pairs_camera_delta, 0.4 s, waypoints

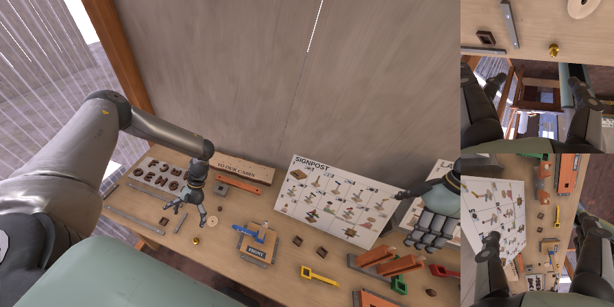R 498 180 483, -2 73 69, -33 64 -69, 126, tips 0 -75 145, 23 74 147, 0 74 147, -23 74 147. L -171 261 713, -24 92 32, 91 33 -26, 106, tips 0 63 145, 23 -103 129, 0 -60 147, -23 -102 130. Base. Camera 832, 0 -69 -73

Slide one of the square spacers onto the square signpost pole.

R: position x=+0 y=+0 z=+0 index index_x=+0 index_y=+0 index_z=+0 middle middle_x=+0 middle_y=+0 middle_z=+0 | L: position x=-84 y=-19 z=+40 rotation rx=+0.0 ry=+0.0 rz=+0.0 grip=-25 thumb thumb_x=+0 thumb_y=-10 thumb_z=-1 index index_x=+0 index_y=+0 index_z=+0 middle middle_x=+0 middle_y=+18 middle_z=-1 ring ring_x=+0 ring_y=+0 ring_z=+0 | base forward=+0 left=+0 turn_left=+0.0
